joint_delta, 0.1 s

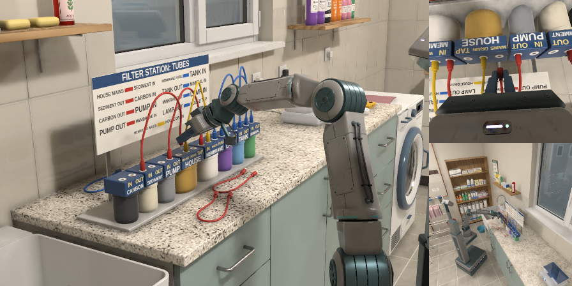R joints 93 22 40 86 18 28 -40, 434 -551 1088, 67 -46 -58, 56 83 0, 13. Torso joints 369. Base. Camera 420 1108 1523, -5 -96 -26, -100 5 -2

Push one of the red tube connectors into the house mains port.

R485510492492490491506487 B500500500
